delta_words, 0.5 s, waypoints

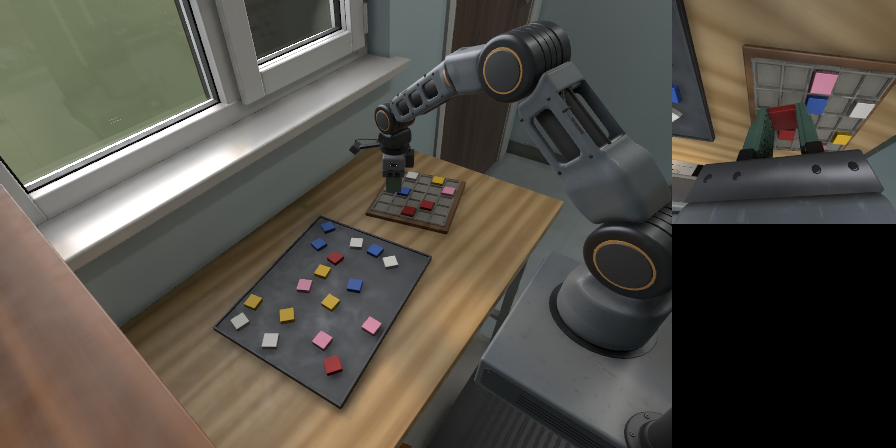R 95 606 812, 0 100 -1, 16 1 99, 29. Base. Camera 689, -6 67 74, 100 9 0

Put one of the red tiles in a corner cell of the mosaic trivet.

R right 25 down 9 away 107 cw 13 close 5 B500500500
